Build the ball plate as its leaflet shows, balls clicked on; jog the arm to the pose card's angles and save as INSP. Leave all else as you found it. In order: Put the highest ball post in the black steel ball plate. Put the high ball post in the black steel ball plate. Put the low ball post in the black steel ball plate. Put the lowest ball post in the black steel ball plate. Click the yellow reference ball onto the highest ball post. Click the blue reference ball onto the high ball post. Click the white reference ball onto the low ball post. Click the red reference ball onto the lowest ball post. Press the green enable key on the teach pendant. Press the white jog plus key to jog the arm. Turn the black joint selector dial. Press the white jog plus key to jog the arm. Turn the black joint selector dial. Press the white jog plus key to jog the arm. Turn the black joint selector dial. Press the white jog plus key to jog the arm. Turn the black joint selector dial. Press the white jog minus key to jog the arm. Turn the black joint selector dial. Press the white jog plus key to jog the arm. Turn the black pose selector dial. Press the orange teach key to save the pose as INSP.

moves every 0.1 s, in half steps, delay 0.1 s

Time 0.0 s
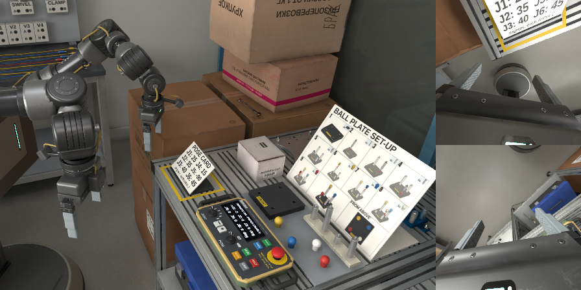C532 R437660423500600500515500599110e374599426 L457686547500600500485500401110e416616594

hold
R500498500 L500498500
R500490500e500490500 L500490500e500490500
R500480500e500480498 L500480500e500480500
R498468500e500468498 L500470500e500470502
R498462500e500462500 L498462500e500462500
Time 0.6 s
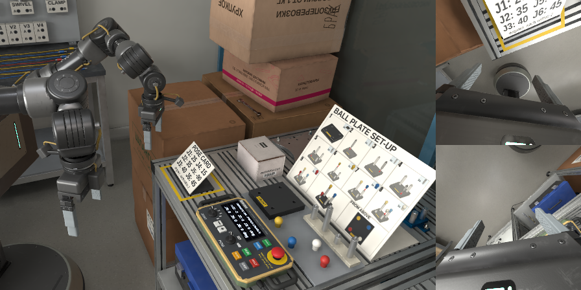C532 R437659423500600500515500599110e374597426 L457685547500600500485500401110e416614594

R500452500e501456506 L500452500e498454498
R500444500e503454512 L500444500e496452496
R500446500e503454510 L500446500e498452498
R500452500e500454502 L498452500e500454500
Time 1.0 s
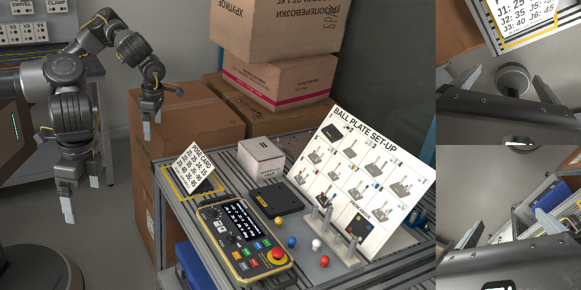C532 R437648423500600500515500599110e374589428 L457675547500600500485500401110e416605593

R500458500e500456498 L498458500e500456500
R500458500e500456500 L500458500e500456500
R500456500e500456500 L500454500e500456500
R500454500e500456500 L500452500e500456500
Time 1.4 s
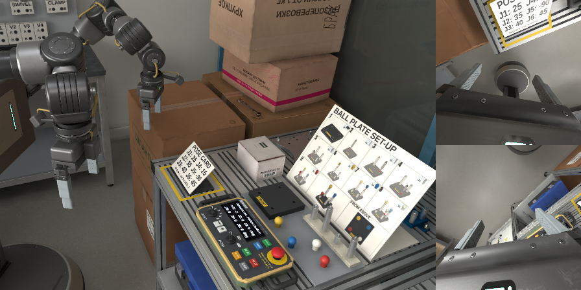C532 R437639423500600500515500599110e374579428 L457665547500600500485500401110e415595593

R500456500e500456498 L500456500e500456500
R500456500e500456500 L500456500e500456500
R500456500e500456498 L500458500e500456500
R500454500e500454500 L500456500e500456500
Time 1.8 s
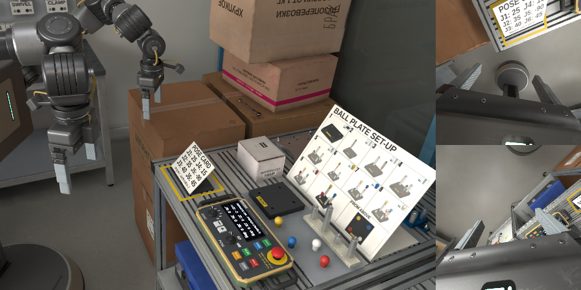C532 R437630423500600500515500599110e374570428 L457656548500600500485500401110e415586593

R498454500e500454500 L500454500e500454500
R498454500e500456500 L500454500e500454500
R500456500e500456500 L500456500e500456500
R500456500e500456500 L498456500e500456502
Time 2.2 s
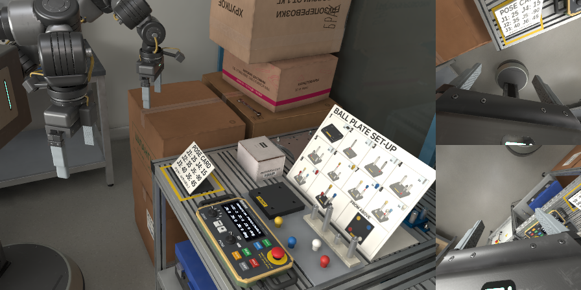C532 R437620423500600500515500599110e374561428 L457646547500600500485500401110e415577593

R500454500e500456500 L500454500e500456500
R500454500e500456500 L500454500e500456500
R500456500e500454498 L500456500e500454500
R500456500e500454500 L498456500e500454500
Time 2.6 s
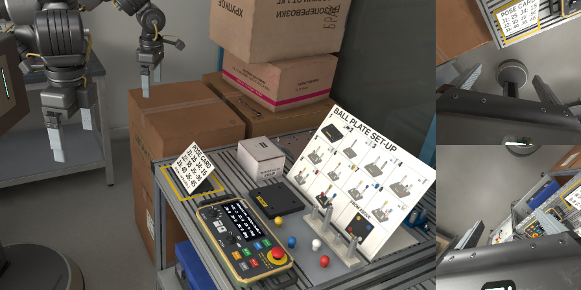C532 R437611423500600500515500599110e374551428 L457637547500600500485500401110e415568593

R500456500e500456500 L500456500e500456500
R500458500e498456498 L500458500e500458502
R498466500e497458490 L500466500e502462504
R498476500e497468486 L500476500e504470504
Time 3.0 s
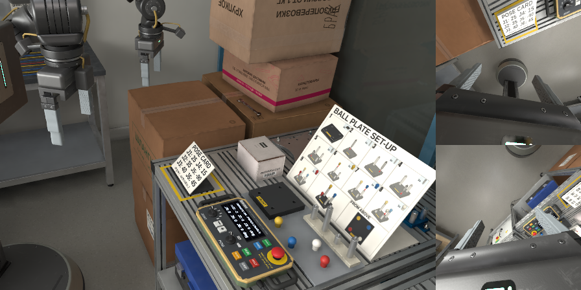C532 R437602423500600500515500599110e374542428 L457628547500600500485500401110e415558593

R500486500e499482492 L500486500
hold
hold
hold
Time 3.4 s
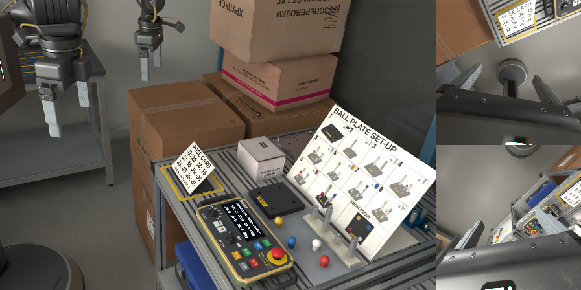C532 R437599423500600500515500599110e374538426 L457625547500600500485500401110e416555594

hold
hold
B502500497
B507500488
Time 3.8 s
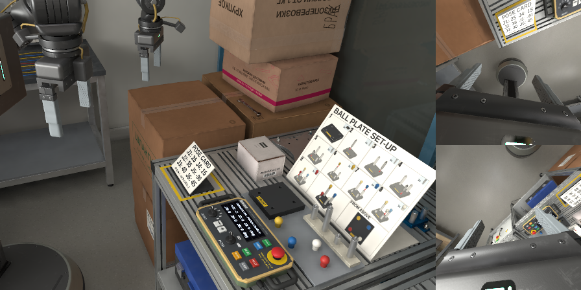C532 R437599423500600500515500599110e374538426 L457625547500600500485500401110e416555594

B514500475
R504502496 L504502496 B521499462
R503504492 B528499450
B534498441
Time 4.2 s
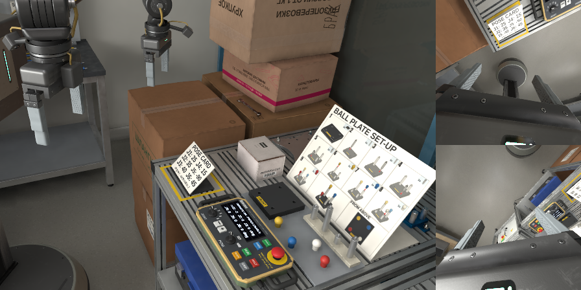C532 R435598412500600500524500597110e373538421 L465625534500600500477500403110e426554586

L503500493 B538498433
B541497427
R497500499 B543497423
B544497422
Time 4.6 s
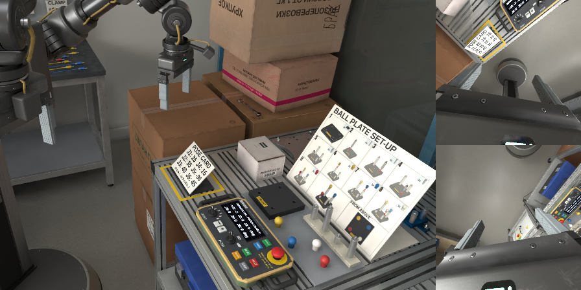C532 R426599385500600500543500590110e367538408 L481625498500600500457500410110e451555559

B543497425
B542497426
B538497433
B533498443
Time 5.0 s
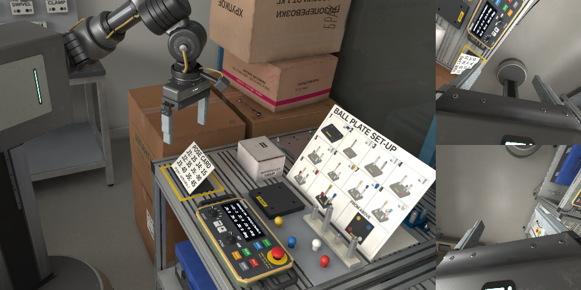C532 R411599358500600500562500579110e358538394 L489625457500600500438500421110e474555522

L496496505 B528498452
R499496506 B522499464
B515499475
L500498506 B507500489
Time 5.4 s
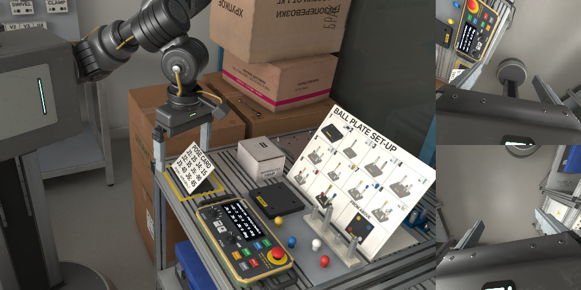C532 R399599344500600500572500570110e350538386 L490625432500600500429500430110e484555495

R503496506 L501498507 B506500500
L500498508 B515500511
B528500520
B540501530
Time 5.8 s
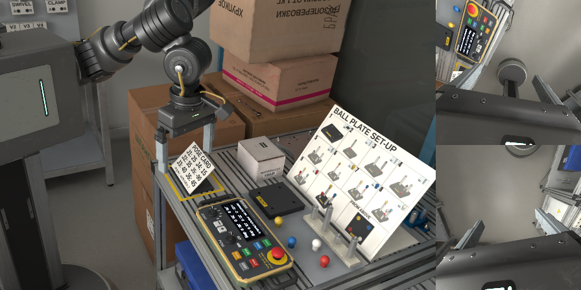C532 R402598343501600500571500570110e353538383 L492624431501600500429500429110e487554491

B550501538
R512506495 L510506497 B557502543
B561502545
B562503546
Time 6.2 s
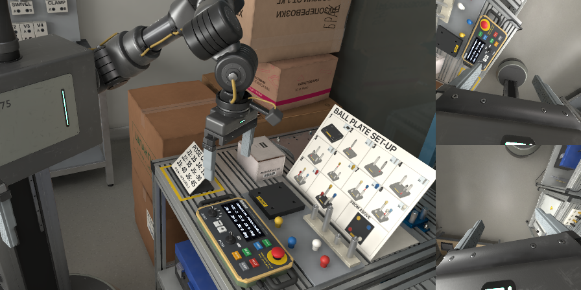C532 R437599332500600500563500578110e379538369 L517625430500600500437500422110e502555490

B561503545
L498498501 B557502542
B550502534
B540501529
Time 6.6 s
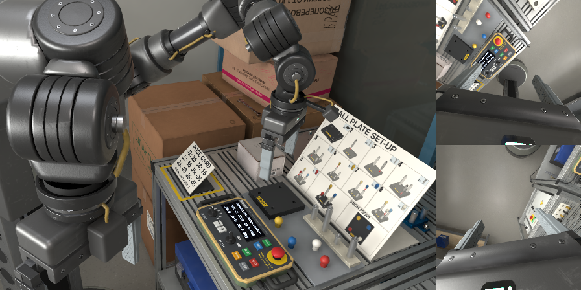C532 R476599326500600500553500585110e415538355 L542625433500600500448500415110e520555492

B528501520
R489494505 B514500510
R486494502 L489494501 B504500505
B499500507
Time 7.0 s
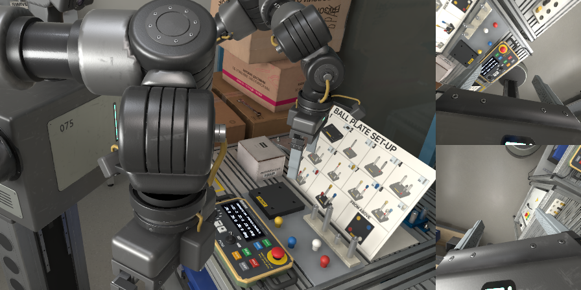C532 R492599326499600500548500588110e433538350 L553625436499600500452500412110e529555493

B499500516
B500500526
R511502504 L509504505 B500500535
B500500543
